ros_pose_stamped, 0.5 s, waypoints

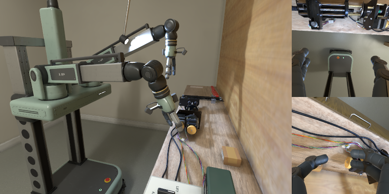R 747 -264 938, 35 21 -91, -50 87 0, 42, tips 0 -33 134, 12 26 130, -12 26 130. L 664 30 1104, 0 0 -100, 0 -100 0, 126, tips 0 75 145, 12 -74 147, -12 -74 147. Camera 813 -854 1224, -30 92 -27, 95 31 0
right_pose: {position: {x: 0.7472, y: -0.2642, z: 0.9375}, orientation: {x: -0.253, y: 0.945, z: 0.055, w: 0.201}}
right_gripper: {position: 0.0416}
right_thumb: {thumb_x: 0.0000, thumb_y: -0.0325, thumb_z: 0.1340}
right_index: {index_x: 0.0115, index_y: 0.0262, index_z: 0.1297}
right_middle: {middle_x: -0.0115, middle_y: 0.0262, middle_z: 0.1297}
left_pose: {position: {x: 0.6641, y: 0.0295, z: 1.1037}, orientation: {x: -1.000, y: 0.000, z: 0.000, w: 0.000}}
left_gripper: {position: 0.1261}
left_thumb: {thumb_x: 0.0000, thumb_y: 0.0752, thumb_z: 0.1454}
left_index: {index_x: 0.0115, index_y: -0.0741, index_z: 0.1465}
left_middle: {middle_x: -0.0115, middle_y: -0.0741, middle_z: 0.1465}

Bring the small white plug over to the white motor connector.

right_pose: {position: {x: 0.7560, y: -0.2586, z: 0.9133}, orientation: {x: -0.253, y: 0.945, z: 0.054, w: 0.203}}
right_gripper: {position: 0.0399}
right_thumb: {thumb_x: 0.0000, thumb_y: -0.0288, thumb_z: 0.1297}
right_index: {index_x: 0.0115, index_y: 0.0284, index_z: 0.1303}
right_middle: {middle_x: -0.0115, middle_y: 0.0284, middle_z: 0.1303}
left_pose: {position: {x: 0.6640, y: 0.0294, z: 1.1038}, orientation: {x: -1.000, y: 0.000, z: 0.000, w: 0.000}}
